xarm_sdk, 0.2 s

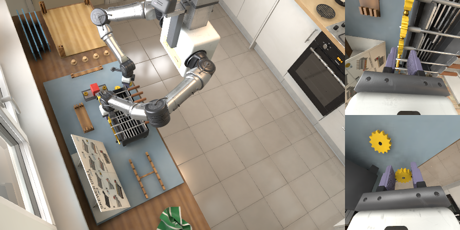R 310 -114 881, 0 0 -100, -58 -82 0, 38. L 529 138 1018, 1 -1 -100, -100 3 -1, 28. Base. Camera 757 857 2454, -34 -35 -87, -87 46 16
right.set_servo_cartesian([310.1, -113.6, 881.4, -179.9, -0.1, -35.3])
right.set_gripper_position(348)
left.set_servo_cartesian([528.6, 138.2, 1017.6, -179.2, -0.5, -91.6])
left.set_gripper_position(257)
base.move(0.0, 0.0, 0.0)

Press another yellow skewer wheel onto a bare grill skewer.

right.set_servo_cartesian([312.3, -110.2, 924.4, -179.7, 1.9, -35.8])
right.set_gripper_position(259)
left.set_servo_cartesian([513.0, 129.3, 1039.6, -176.1, -2.2, -97.1])
left.set_gripper_position(293)
base.move(0.0, -0.1, 0.0)
